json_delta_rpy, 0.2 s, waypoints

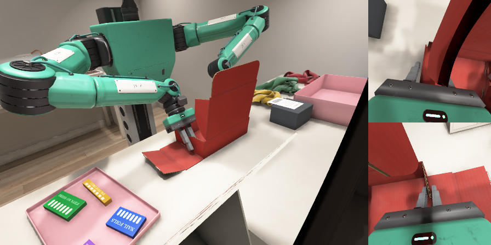R 535 -114 813, 58 -4 -81, -5 -100 1, 13. L 548 106 831, 41 -6 -91, -7 -100 4, 50. Base. Camera 940 -463 1184, -69 55 -46, 66 75 -9

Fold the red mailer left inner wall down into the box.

{"right": {"position": {"x": 0.1, "y": 0.1, "z": -0.5}, "rotation": {"roll": 0.0, "pitch": 0.0, "yaw": -0.2}}, "left": {"position": {"x": 0.3, "y": 0.0, "z": -1.1}}, "base": {"forward": 0.1, "left": 0.0, "turn_left": 0.0}}
